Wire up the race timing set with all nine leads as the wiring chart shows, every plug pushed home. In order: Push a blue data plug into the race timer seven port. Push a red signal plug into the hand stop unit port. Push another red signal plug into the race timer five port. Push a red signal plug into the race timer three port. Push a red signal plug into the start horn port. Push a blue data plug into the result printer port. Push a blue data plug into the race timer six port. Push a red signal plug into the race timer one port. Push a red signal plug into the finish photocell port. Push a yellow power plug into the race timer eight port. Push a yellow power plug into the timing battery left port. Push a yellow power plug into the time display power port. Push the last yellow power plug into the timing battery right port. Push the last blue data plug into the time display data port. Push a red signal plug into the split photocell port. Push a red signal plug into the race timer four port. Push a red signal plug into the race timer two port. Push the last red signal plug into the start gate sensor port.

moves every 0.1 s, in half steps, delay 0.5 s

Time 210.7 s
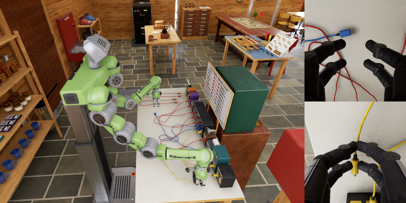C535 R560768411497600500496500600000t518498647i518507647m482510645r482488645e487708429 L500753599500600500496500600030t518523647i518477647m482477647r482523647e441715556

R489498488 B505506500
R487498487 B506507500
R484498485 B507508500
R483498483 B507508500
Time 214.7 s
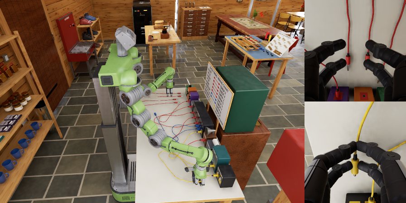C535 R559768412497600500496500600000t518498647i518507647m482510645r482488645e499718457 L535753641500600500496500600030t518523647i518477647m482477647r482523647e475715598

R497498497
hold
hold
hold
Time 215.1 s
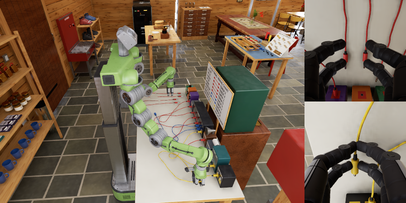C535 R559768412497600500496500600000t518498647i518507647m482510645r482488645e500718458 L536753643500600500496500600030t518523647i518477647m482477647r482523647e477715600

hold
R502498501
R518498499
R537496499
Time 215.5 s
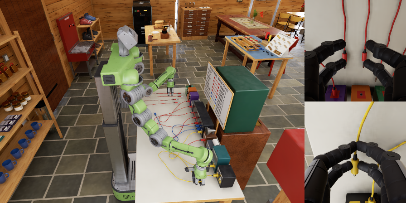C535 R559768412497600500496500600000t518498647i518507647m482510645r482488645e501718459 L537753644500600500496500600030t518523647i518477647m482477647r482523647e477715601

R548494498
R551496497
R547496496
R540496499
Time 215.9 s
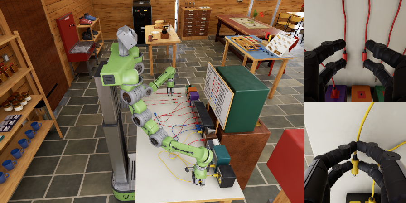C535 R560768412497600500496500600000t518498647i518507647m482510645r482488645e501718459 L536753644500600500496500600030t518523647i518477647m482477647r482523647e478715601

R521496499
hold
hold
hold
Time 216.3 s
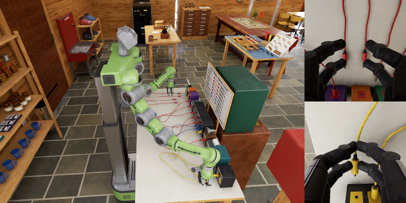C535 R570768411497600500496500600000t518498647i518507647m482510645r482488645e508713456 L537753644500600500496500600030t518523647i518477647m482477647r482523647e477715601

hold
R504498501
R523498503500494497500
R541498507499488494500
